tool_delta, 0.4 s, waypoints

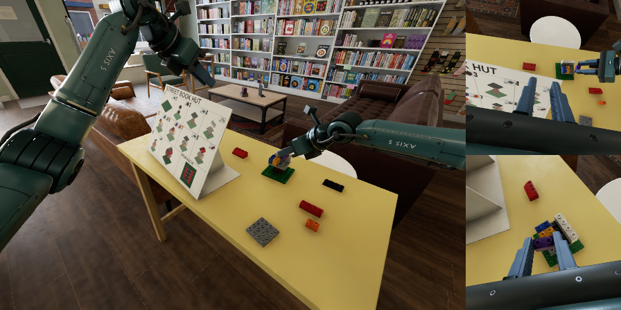R 174 331 524, -41 69 60, 83 1 56, 30. L -69 109 524, 51 71 49, 68 1 -73, 22. Base. Camera 451, 0 55 84, 100 0 0

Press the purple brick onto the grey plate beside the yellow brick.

R508509511523500477470 L500500500
